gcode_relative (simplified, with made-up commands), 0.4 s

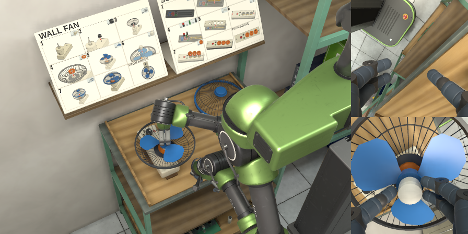R 482 272 1072, -1 0 -100, -91 42 1, 35, tips 0 -27 145, 12 24 146, -12 26 147. L 262 204 998, 1 -22 -98, 85 51 -11, 51, tips 0 35 146, 12 -34 147, -12 -34 146. Base. Camera -407 675 2354, 57 -29 -77, -47 -88 -1

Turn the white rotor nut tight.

T1 G91 G1 X0.0 Y1.5 Z-0.3 A0.3 B-0.2 C45.8 S32.7
T1 M100 (thumb) 0.0 3.4 0.1
T1 M100 (index) 0.0 -5.2 0.0
T1 M100 (middle) 0.0 -4.8 0.1
T2 G91 G1 X0.0 Y0.0 Z0.0 A0.0 B0.0 C0.0 S51.6
